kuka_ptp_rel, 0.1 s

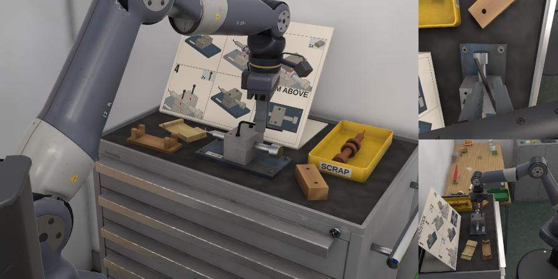R joints 51 42 59 1 79 64, 409 -426 107, 2 -1 -100, -91 42 -3, 18. Torso joints 531. Base. Camera -567 -171 526, 90 -13 -42, -14 -99 2

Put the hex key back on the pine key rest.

PTP_REL {A1 0.93, A2 -0.96, A3 1.66, A4 2.29, A5 -2.07, A6 -1.49}
